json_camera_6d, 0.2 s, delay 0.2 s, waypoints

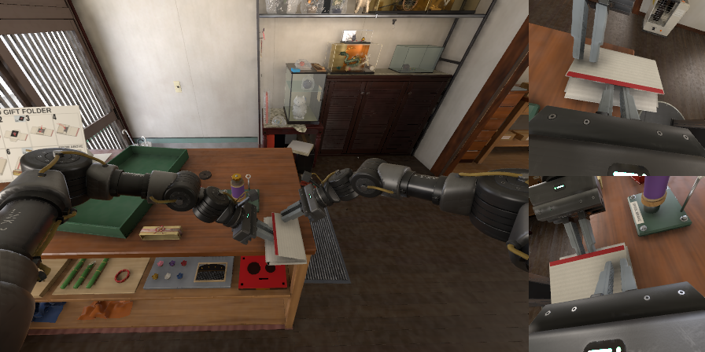R 69 129 651, -79 50 36, -3 -62 79, 13. L 20 178 613, 77 50 40, 2 62 -79, 13. Base. Camera 553, 0 -79 -62
{"right": {"position": [0.069, 0.129, 0.651], "rotation": [-0.618, -0.608, -0.498, -0.027, -0.617, 0.787], "gripper": 0.013}, "left": {"position": [0.020, 0.178, 0.613], "rotation": [0.640, -0.612, -0.464, 0.017, 0.615, -0.788], "gripper": 0.013}, "base": [0.000, 0.000, 0.000]}

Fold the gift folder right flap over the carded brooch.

{"right": {"position": [0.068, 0.131, 0.655], "rotation": [-0.617, -0.633, -0.468, -0.027, -0.577, 0.816], "gripper": 0.013}, "left": {"position": [0.002, 0.172, 0.608], "rotation": [0.643, -0.611, -0.463, 0.016, 0.615, -0.789], "gripper": 0.013}, "base": [0.000, 0.000, 0.001]}
